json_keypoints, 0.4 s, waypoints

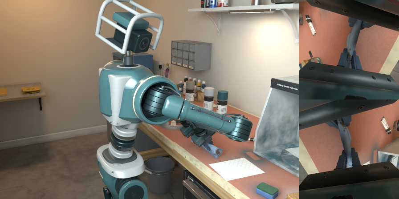R 437 -46 38, 57 13 -81, 82 -1 57, 15. L 438 36 40, 55 -14 -83, -83 0 -55, 14. Base. Camera -397 -1104 668, 41 87 -28, 90 -43 -1
{"right": {"points": [369.0, -61.4, 136.0, 422.8, -45.9, 28.4, 451.4, -46.4, 48.3]}, "left": {"points": [372.7, 52.8, 138.9, 424.2, 35.8, 30.5, 452.4, 35.7, 49.2]}, "base": [0.0, 0.0, 0.000]}

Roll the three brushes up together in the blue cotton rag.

{"right": {"points": [344.8, -62.1, 122.3, 390.5, -46.1, 8.8, 437.6, -46.9, 42.3]}, "left": {"points": [350.4, 52.6, 126.4, 393.5, 35.7, 12.2, 439.8, 35.7, 43.4]}, "base": [0.0, 0.2, 0.000]}
